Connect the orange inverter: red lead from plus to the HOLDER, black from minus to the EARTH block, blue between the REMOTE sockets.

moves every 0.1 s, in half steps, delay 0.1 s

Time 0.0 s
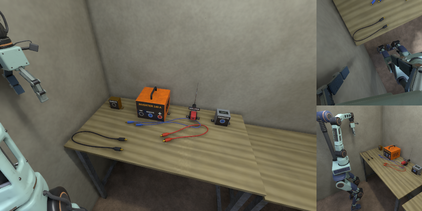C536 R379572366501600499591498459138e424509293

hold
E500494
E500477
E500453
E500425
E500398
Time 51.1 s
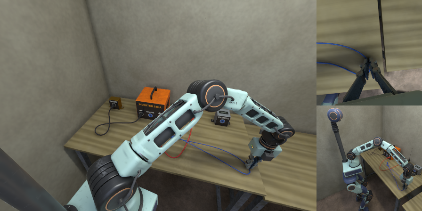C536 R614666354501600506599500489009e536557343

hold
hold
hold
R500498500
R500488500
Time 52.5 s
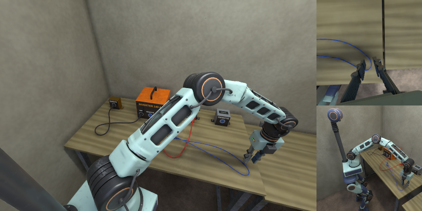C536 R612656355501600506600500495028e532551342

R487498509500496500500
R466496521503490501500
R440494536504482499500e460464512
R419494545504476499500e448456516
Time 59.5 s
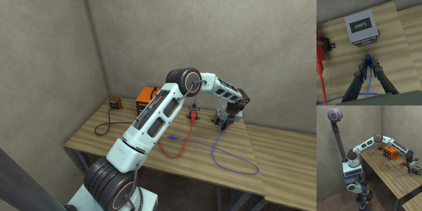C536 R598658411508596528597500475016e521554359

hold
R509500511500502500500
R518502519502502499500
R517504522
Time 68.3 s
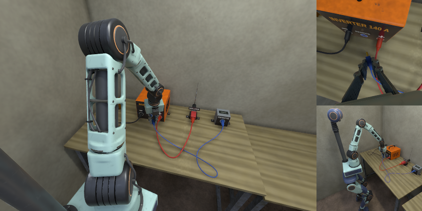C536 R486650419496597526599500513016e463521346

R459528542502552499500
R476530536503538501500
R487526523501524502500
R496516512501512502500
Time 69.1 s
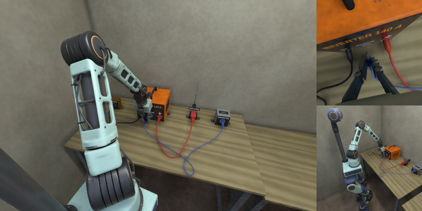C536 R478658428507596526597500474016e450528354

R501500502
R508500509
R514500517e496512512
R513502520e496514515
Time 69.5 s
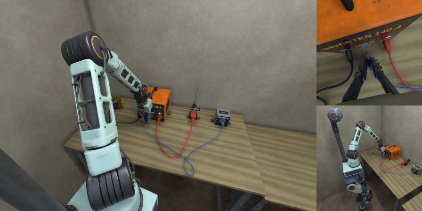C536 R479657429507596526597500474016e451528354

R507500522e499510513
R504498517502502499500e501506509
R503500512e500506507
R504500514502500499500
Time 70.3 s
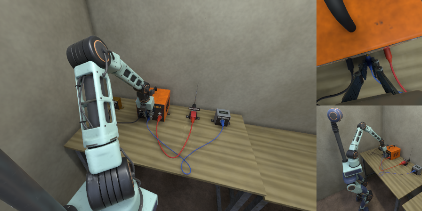C536 R482658436507596526597500474016e450532359

R509498528506500498500
R508498526
hold
hold
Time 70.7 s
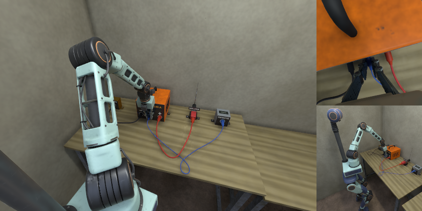C536 R482658438506596526597500474016e451533360

R504498514503500498500
R502498506502500499500
R501500502
R501500497
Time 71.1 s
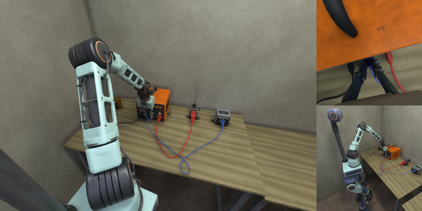C536 R482658438507596526597500474016e451533359

R501500497500502500500
hold
hold
R499500498500500500512
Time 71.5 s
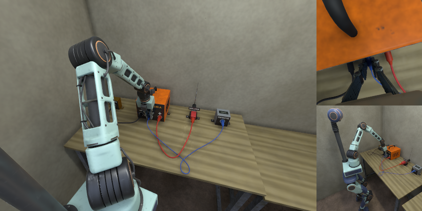C536 R482658438507596526597500474016e451533359

R500500500
hold
R501496502
R499486498
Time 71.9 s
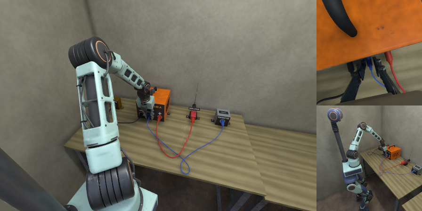C536 R482658437507596526597500474028e451533359

R498472494
R496456486
R493442478498500501540
R491426465488500503540
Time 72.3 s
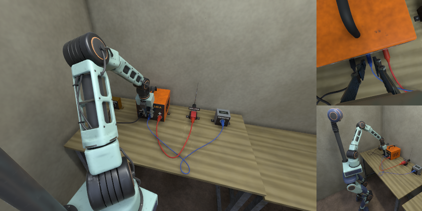C536 R481648435507596526597500474028e450527353

R487418456477500506540
R485420450476500507540
R485426445477500506540e499478462
R487434448479500505540e499482467
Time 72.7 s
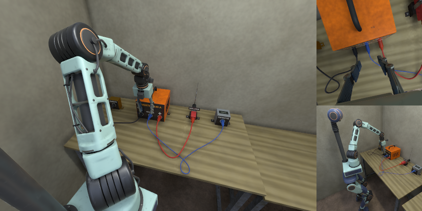C536 R479633425503599512597500474068e450522346

R487448458483500504540e503486476
R491466472488500503540
R495480482492500503535
R498492494
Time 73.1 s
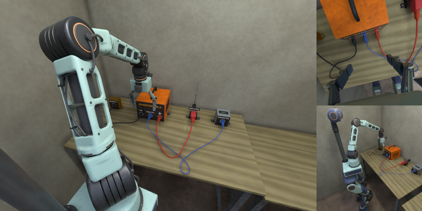C536 R477623417500600502597500474124e450519339

hold
R500500500
hold
hold
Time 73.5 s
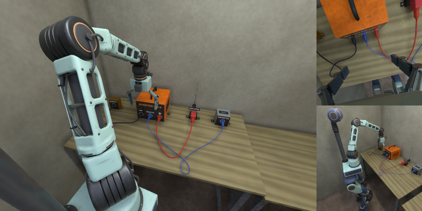C536 R477622416500600501597500474138e451519339

hold
hold
hold
hold
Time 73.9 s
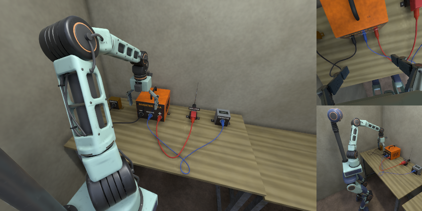C536 R477622416500600501597500474138e451519339

hold
hold
hold
hold
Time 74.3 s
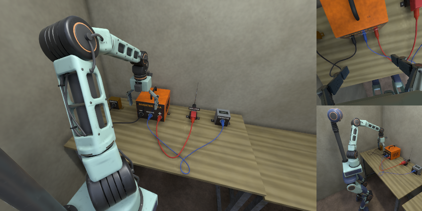C536 R477622416500600501597500474138e451519339

done
